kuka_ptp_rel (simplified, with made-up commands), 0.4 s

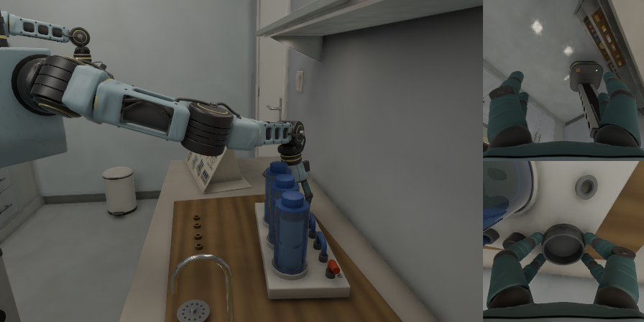R joints 57 56 -62 56 70 -73 -54, 546 -518 57, 12 -9 -99, 62 78 0, 57, tips 19 -37 131, 19 37 131, -19 36 131, -19 -36 131. L joints -23 130 27 103 -55 81 -63, 448 319 325, 0 0 -100, 0 -100 0, 112, tips 19 66 131, 19 -66 131, -19 -66 131, -19 66 131. Torso joints 751. Base. Camera -249 -842 470, 79 52 -32, 55 -84 0

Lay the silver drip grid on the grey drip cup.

R: PTP_REL {A1 6.75, A2 6.80, A3 3.41, A4 9.82, A5 0.67, A6 -12.48, A7 2.11}
R: GRIP(54.9)
R: SET_thumb({thumb_x -1.0, thumb_y 1.3, thumb_z 0.0})
R: SET_middle({middle_x 0.0, middle_y -1.4, middle_z 0.0})
R: SET_ring({ring_x 0.0, ring_y 1.4, ring_z 0.0})
L: PTP_REL {A1 0.09, A2 -0.06, A3 -0.03, A4 0.08, A5 -0.03, A6 0.01, A7 0.03}
